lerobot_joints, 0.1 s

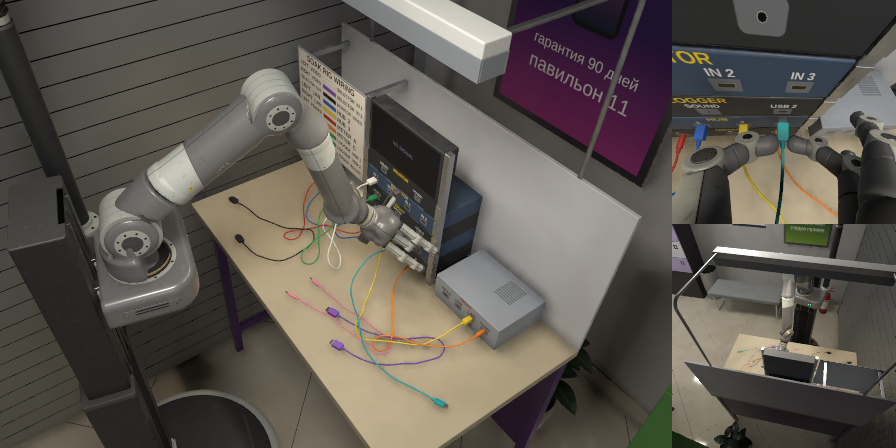R joints 3 49 9 112 23 -30 73, 739 50 161, 70 2 -71, 12 -99 10, 8, tips 0 -18 158, 30 95 176, 0 14 160, -30 95 177. Torso joints 953. Camera 146 -994 1338, 25 68 -69, 94 -35 0
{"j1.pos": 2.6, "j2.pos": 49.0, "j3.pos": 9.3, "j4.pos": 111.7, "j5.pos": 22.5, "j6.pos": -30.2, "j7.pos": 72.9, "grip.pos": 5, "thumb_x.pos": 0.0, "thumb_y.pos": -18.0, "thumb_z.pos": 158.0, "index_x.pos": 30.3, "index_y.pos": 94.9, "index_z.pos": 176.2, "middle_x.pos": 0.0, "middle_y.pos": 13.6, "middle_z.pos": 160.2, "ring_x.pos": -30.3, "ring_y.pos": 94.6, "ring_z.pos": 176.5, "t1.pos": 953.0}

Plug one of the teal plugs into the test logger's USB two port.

{"j1.pos": 2.5, "j2.pos": 49.1, "j3.pos": 9.2, "j4.pos": 111.8, "j5.pos": 22.7, "j6.pos": -30.4, "j7.pos": 72.9, "grip.pos": 0, "thumb_x.pos": 0.0, "thumb_y.pos": -14.0, "thumb_z.pos": 156.0, "index_x.pos": 30.3, "index_y.pos": 93.9, "index_z.pos": 176.2, "middle_x.pos": 0.0, "middle_y.pos": 7.6, "middle_z.pos": 157.2, "ring_x.pos": -30.3, "ring_y.pos": 93.6, "ring_z.pos": 176.5, "t1.pos": 953.0}
